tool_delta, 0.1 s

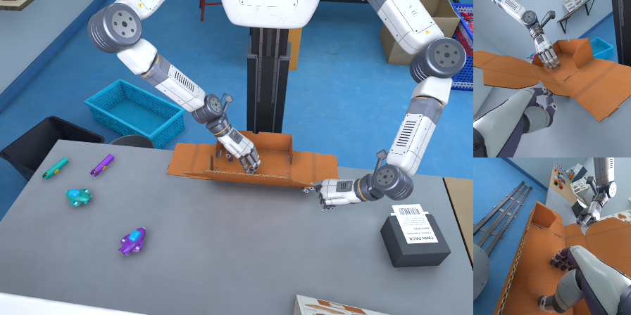R 6 832 744, 1 100 -1, 90 -1 -45, 66, tips 15 5 124, 21 86 125, 4 87 125, -13 87 121, -28 89 109. L 246 824 578, -11 99 13, 95 15 -28, 0, tips 33 -78 95, 30 -113 120, 5 -40 64, -10 -38 58, -22 -38 55. Base. Camera 1608, -1 74 68, 100 1 0

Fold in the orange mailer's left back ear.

R500498508501500500498t500503500i501500500m500500500r500500500l500499500 L499511502495499500500i499503501m500500500r500500500l500500500 B500500500
